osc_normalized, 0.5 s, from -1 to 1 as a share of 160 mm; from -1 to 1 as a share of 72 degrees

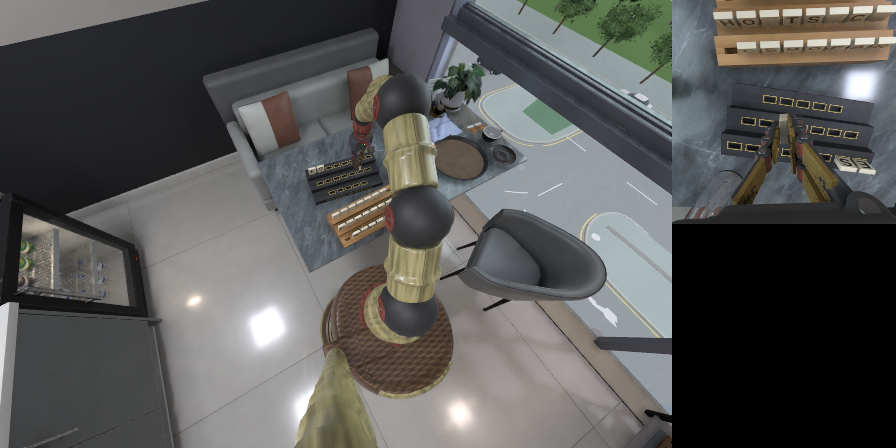R 691 -155 171, -1 -1 -100, -21 98 0, 11. Base. Camera 39 170 1017, 41 -14 -90, -31 -95 0

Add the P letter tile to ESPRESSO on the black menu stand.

[0.464, 0.575, -0.064, 0.002, -0.001, 0.806, 0.87, 0.000, 0.000, 0.000]
